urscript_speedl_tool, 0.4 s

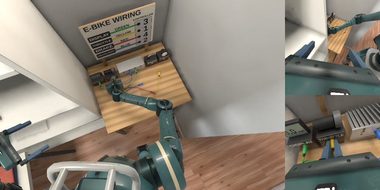R -227 967 425, -30 57 77, 93 -1 37, 12. L -422 584 21, 57 56 60, 66 13 -74, 110. Base. Camera 1836, -1 95 30, 100 1 0

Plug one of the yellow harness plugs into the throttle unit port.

speedl(in_tool([0.000, 0.000, 0.000, 0.00, 0.00, 0.00]), a=5) # right
rq_move(182) # right
speedl(in_tool([0.000, 0.000, 0.000, 0.00, 0.00, 0.00]), a=5) # left
rq_move(0) # left
set_base([0.000, 0.000, 0.000])
